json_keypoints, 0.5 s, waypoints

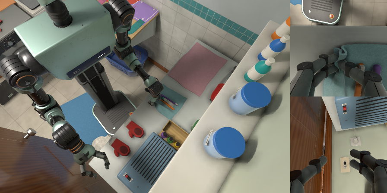R 511 -261 1211, 77 0 -64, 0 100 0, 45, tips 0 -32 145, 12 31 146, -12 30 146. L 342 234 878, 0 0 -100, -14 99 0, 0, tips 0 7 143, 12 -9 144, -12 -8 145. Base. Camera 617 -85 2033, -28 24 -93, 65 76 0
{"right": {"points": [419.1, -261.5, 1288.2, 511.0, -294.0, 1210.9, 510.9, -228.7, 1210.9], "thumb": [0.0, -32.0, 145.2], "index": [11.5, 30.6, 146.5], "middle": [-11.5, 30.1, 146.4]}, "left": {"points": [341.8, 234.5, 997.7, 340.2, 244.3, 877.7, 343.0, 224.5, 877.7], "thumb": [0.0, 7.4, 142.8], "index": [11.5, -8.5, 144.5], "middle": [-11.5, -8.2, 144.6]}, "base": [0.0, 0.0, 0.000]}

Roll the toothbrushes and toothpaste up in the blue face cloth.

{"right": {"points": [419.3, -260.5, 1288.4, 511.1, -293.1, 1211.1, 511.0, -227.7, 1211.2], "thumb": [0.0, -32.1, 145.2], "index": [11.5, 31.0, 146.8], "middle": [-11.5, 31.1, 146.1]}, "left": {"points": [338.7, 253.2, 1024.2, 337.5, 263.9, 904.3, 341.4, 244.3, 904.1], "thumb": [0.0, -10.1, 132.6], "index": [11.5, 6.0, 138.2], "middle": [-11.5, 6.5, 138.4]}, "base": [-0.1, 0.2, 0.000]}
